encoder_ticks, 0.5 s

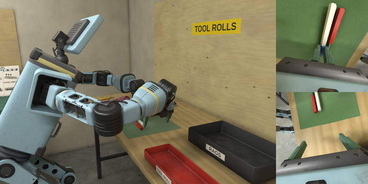R joints 102 66 -63 95 108 -86 -62, 516 -340 103, 1 47 -88, 100 -1 1, 110. L joints 114 -3 -88 68 83 -90 -21, 530 -77 25, -1 0 -100, -100 3 1, 13. Torso joints 347. Base. Camera 50 -1236 501, 37 90 -24, 92 -39 -2
3209,2804,1327,3130,3276,1073,1338,110,3349,2011,1045,2817,2995,1029,1812,13,347,0,0,2048

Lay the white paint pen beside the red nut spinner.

3209,2804,1327,3130,3275,1073,1338,110,3342,2010,1042,2814,2990,1034,1806,8,347,0,0,2048
